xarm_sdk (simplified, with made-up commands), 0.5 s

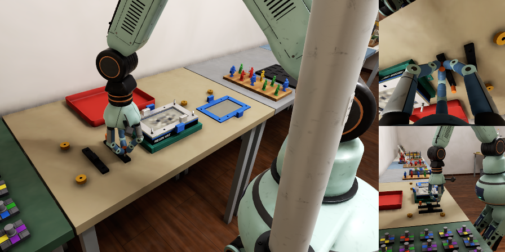R 378 189 45, 0 0 -100, 78 63 0, 7, tips 0 -11 146, 10 6 146, -11 6 146. Base. Camera -133 478 509, 57 -61 -55, -69 -72 8
arm.set_servo_cartesian([378.4, 189.4, 45.1, -179.9, -0.2, 129.0])
arm.set_gripper_position(44)
arm.move_thumb(0.0, -11.1, 145.9)
arm.move_index(9.8, 5.8, 146.2)
arm.move_middle(-10.8, 6.2, 146.1)
base.move(0.0, 0.0, 0.0)

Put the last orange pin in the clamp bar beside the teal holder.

arm.set_servo_cartesian([378.5, 189.4, 35.7, -180.0, -0.2, 129.0])
arm.set_gripper_position(71)
arm.move_thumb(0.0, 8.2, 134.7)
arm.move_index(-14.4, -8.3, 128.1)
arm.move_middle(14.3, -7.8, 127.9)
